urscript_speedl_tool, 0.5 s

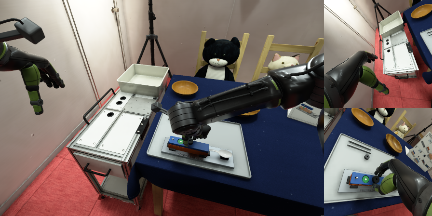R 104 441 351, 0 100 0, 62 0 79, 28, tips 15 25 124, 24 68 126, 6 68 125, -10 43 56, -22 42 51. L -293 222 321, 0 100 0, 12 0 -99, 96, tips 15 12 123, 21 -106 124, 4 -106 125, -13 -107 122, -28 -104 102. Base. Camera 516, 0 63 77, 100 0 0

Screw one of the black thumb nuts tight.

speedl(in_tool([-0.002, 0.002, 0.001, 0.01, 0.02, -1.97]), a=5) # right
rq_move(175) # right
set_thumb([0.000, 0.000, 0.000]) # right
set_index([0.001, 0.004, 0.000]) # right
set_middle([0.000, 0.000, 0.000]) # right
set_ring([0.000, -0.005, 0.016]) # right
set_little([0.001, -0.004, 0.011]) # right
speedl(in_tool([0.002, 0.000, -0.001, 0.00, 0.00, 0.00]), a=5) # left
rq_move(0) # left
set_thumb([0.000, 0.000, 0.000]) # left
set_index([0.000, 0.000, 0.000]) # left
set_middle([0.000, 0.000, 0.000]) # left
set_ring([0.000, 0.000, 0.000]) # left
set_little([0.000, 0.000, 0.000]) # left
set_base([0.000, 0.000, 0.000])
